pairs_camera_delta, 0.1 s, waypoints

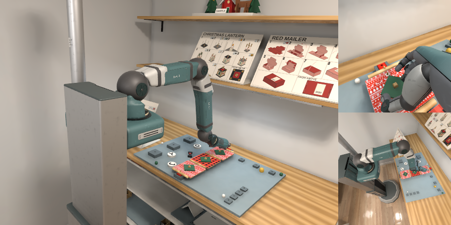R 290 202 1480, -3 44 90, 100 9 -1, 37, tips 15 11 116, 15 83 117, 6 44 74. Base. Camera 1582, 5 -95 -30

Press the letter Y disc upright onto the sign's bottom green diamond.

position x=-34 y=-6 z=-4 rotation rx=-12.5 ry=-10.3 rz=-4.1 grip=-5 thumb thumb_x=+0 thumb_y=+5 thumb_z=-1 index index_x=+1 index_y=-5 index_z=-1 middle middle_x=+0 middle_y=+0 middle_z=-1 | base forward=+0 left=+0 turn_left=+0.0
